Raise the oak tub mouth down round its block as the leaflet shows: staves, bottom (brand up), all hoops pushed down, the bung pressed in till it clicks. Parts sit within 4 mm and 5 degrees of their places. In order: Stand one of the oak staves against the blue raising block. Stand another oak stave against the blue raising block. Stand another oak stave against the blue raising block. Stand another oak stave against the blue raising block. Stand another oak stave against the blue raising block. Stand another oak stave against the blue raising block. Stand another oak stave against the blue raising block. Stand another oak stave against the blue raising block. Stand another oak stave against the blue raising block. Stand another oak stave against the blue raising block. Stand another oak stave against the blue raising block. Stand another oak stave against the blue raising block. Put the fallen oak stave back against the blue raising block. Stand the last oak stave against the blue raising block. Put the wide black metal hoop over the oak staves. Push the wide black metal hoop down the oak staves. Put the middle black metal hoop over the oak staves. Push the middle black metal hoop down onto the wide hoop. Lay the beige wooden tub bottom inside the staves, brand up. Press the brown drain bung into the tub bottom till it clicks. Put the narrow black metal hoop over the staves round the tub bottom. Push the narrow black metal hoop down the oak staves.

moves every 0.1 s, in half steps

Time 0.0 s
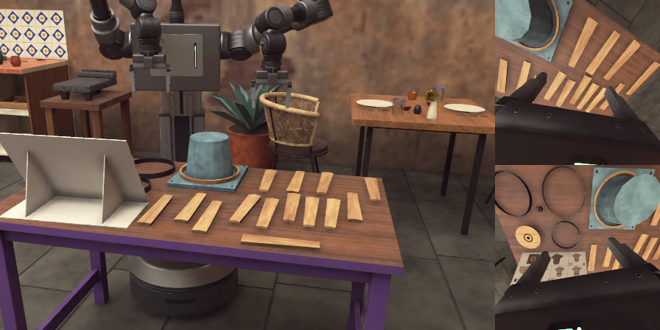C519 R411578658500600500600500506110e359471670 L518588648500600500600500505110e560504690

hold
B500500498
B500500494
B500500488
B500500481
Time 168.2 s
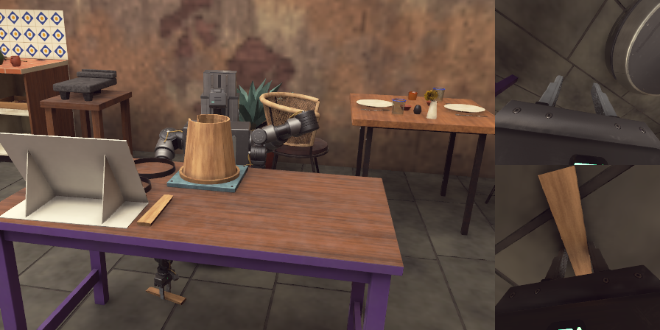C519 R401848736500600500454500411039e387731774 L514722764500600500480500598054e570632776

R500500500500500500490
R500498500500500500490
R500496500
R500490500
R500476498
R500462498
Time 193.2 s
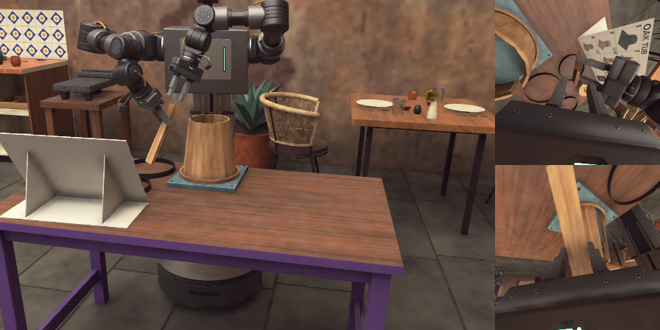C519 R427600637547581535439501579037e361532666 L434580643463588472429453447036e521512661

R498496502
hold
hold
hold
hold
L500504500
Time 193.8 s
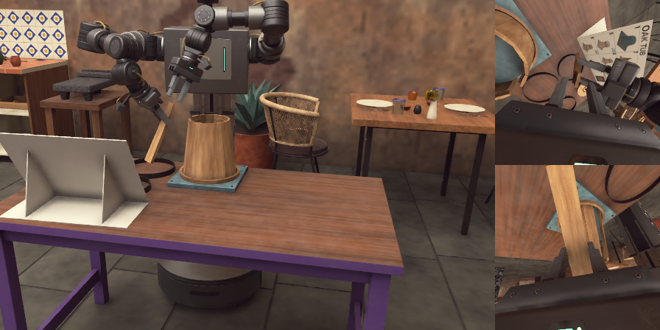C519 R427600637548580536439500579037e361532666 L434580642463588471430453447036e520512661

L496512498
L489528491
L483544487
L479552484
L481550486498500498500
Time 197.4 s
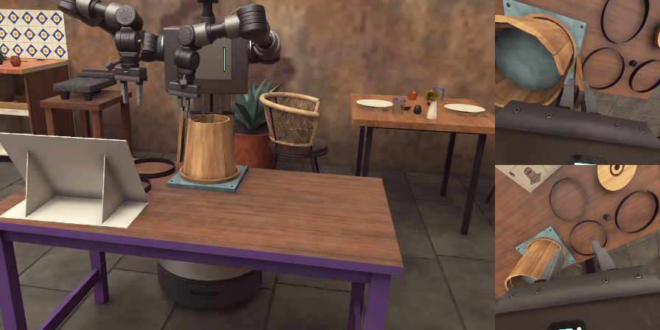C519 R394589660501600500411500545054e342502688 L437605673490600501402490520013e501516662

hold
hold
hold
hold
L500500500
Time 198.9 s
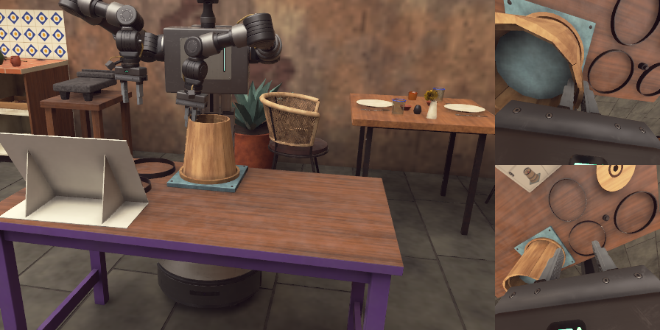C519 R394589660500600500411500545054e342501688 L443614673489599502403489520013e507523658

L502510500
hold
L500504500500500500513
hold
hold
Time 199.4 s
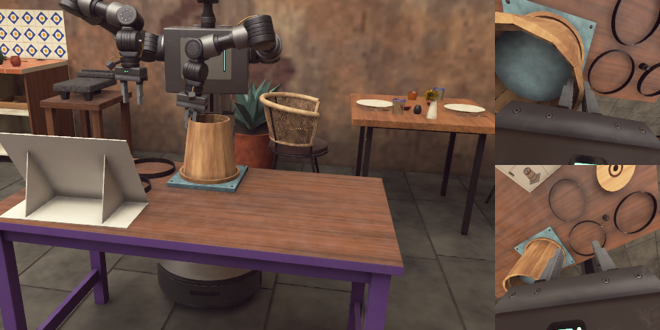C519 R394589660500600500411500545054e342501688 L444615672488599502403488520023e508524658

R500500500
R500504502500496500472 L502492502
R498510504498492502500 L502480502
R494530506498480502500 L506454498
R489560511498462502500 L510422497
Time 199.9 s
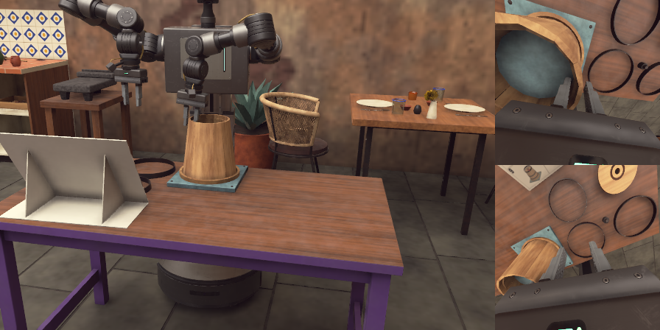C519 R393592660499600499408500538037e342502687 L444611672488599502403488520026e509521659

R485586515498446504500 L510412499
R481602519496434506500 L508428501e519444517
R479610518495428508500 L506456498e513464513
R478614520497426508500 L502480498e506484506
R479614518497426508500
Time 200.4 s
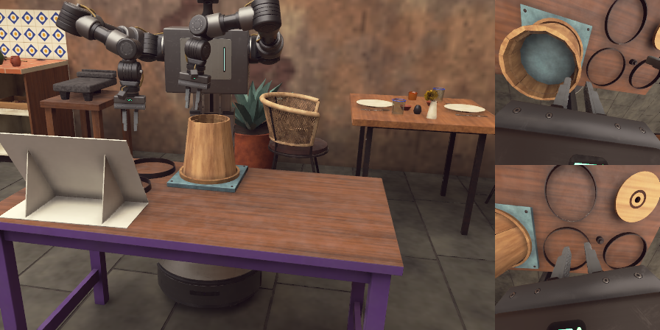C519 R388619665495600496402494480026e340519680 L446595672488599502403488520026e513510662

R479612518497426508500
R479606518499430508500e489596485
R481594517499438508500e491588491
R485572513500452506500e492568497
R491544509498472504500e498542498
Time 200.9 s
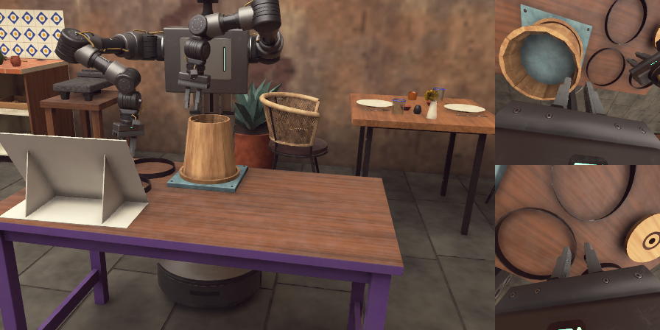C519 R383644669492599492430489430026e338541676 L446595672489599502403488520026e513510662

R498520504498488502500
hold
R500500500500498500500
hold
hold
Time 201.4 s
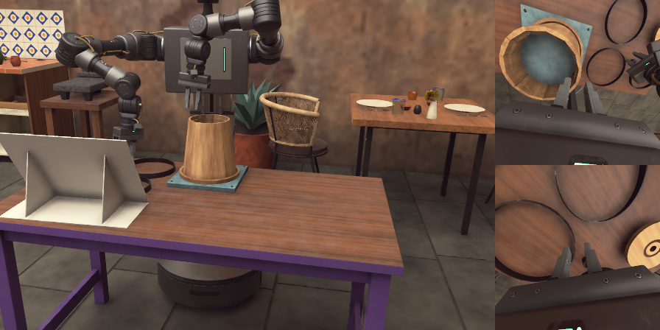C519 R383647670492599490435487425026e338544676 L446595672489599502403488520026e513510662

hold
R502504500
R502512500
R502530500
R502544500
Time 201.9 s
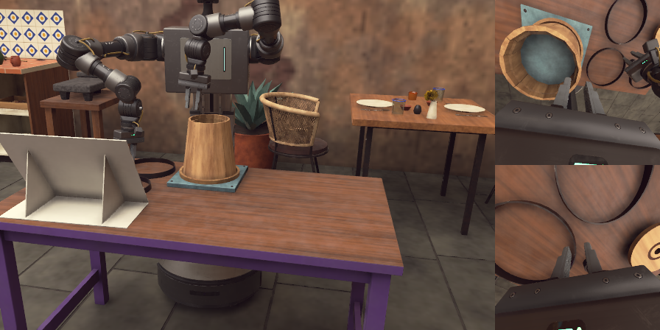C519 R383652670492599491434488426026e339546676 L446595672489599502403488520026e513510662

R504552502e504552500
R504552500e496558506
R502538500e498542506
R500520500e500522504
R502506500
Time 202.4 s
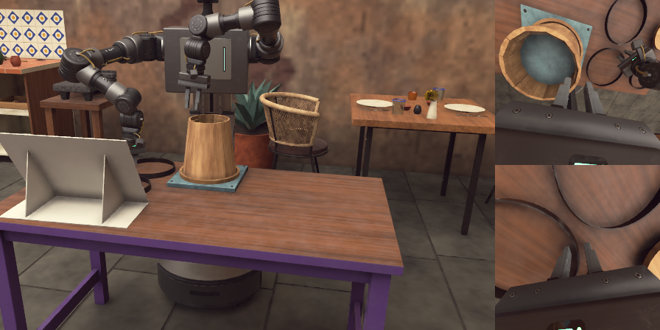C519 R384661670492599491434488425026e339557676 L446595672489599502403488520026e513510662

R502500500500500500474
hold
hold
hold
R500500500
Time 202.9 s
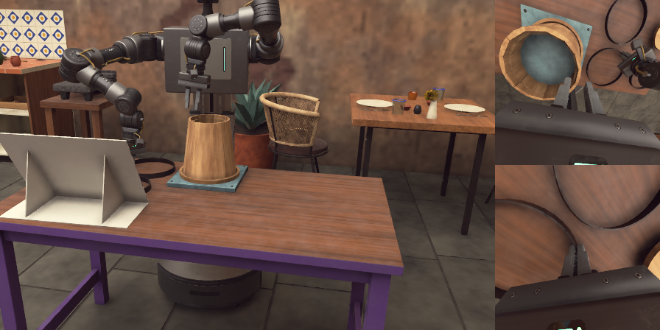C519 R384661670492599491435488425003e339558676 L446595672489599502403488520026e513510662

hold
R500496500 L500500500500500500474
R500474500 L504500500500496502500
R500442500 L512498497502490502500
R502402500 L529494494502476502500
R504372502 L545490489504464504500
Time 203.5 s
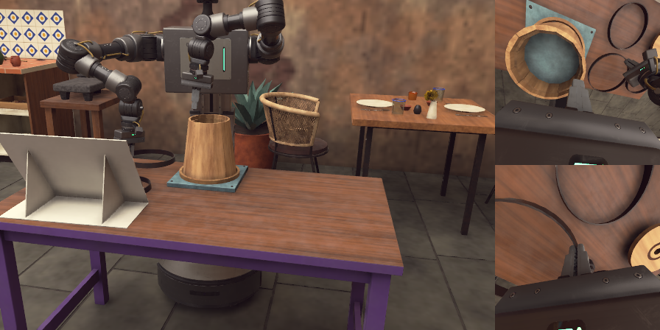C519 R384646670492599490435487426003e338549676 L450595671487599502401487507000e517510662

R502364502e489388513 L557492486506452506500
R502372502502502500500e495392518 L566494483507444509500
R510372497502504500500e508378521 L570498479507440509500
R523370492502508500500e524372522 L568502479510442507500
R545370483502514500500e541380517 L566506483510446507500
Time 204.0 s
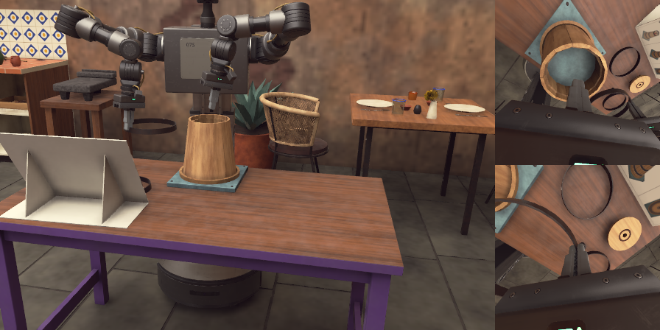C519 R386616669491599490432487427003e339519681 L465594666480598500409482462000e539513663

R564374477502520498500e555396512 L561508485510448507500
R585390468502524498500e582398506 L562512483510448507500
R597410463502528498500e600412500 L564516481511444509500
R605440460502532498500e607446486 L568524481513442509500
R610464458500534498500e606478474 L572528479513442509500
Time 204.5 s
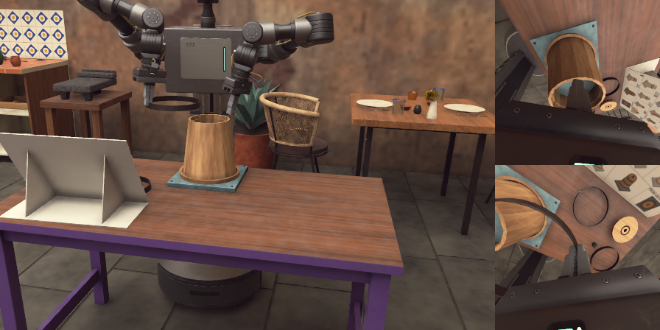C519 R410590660490599494416488448003e361496681 L484598661472596498445482418000e561521667

R610486458500532498500e607498468 L570532479515442509500
R607498460500532498500e607510470 L568536481515442509500
R605508460500532498500e608520472 L570540481515442511500
R603516460500532498500e606528476 L570544481515444511500
R597522463498530498500 L564544483517448509500
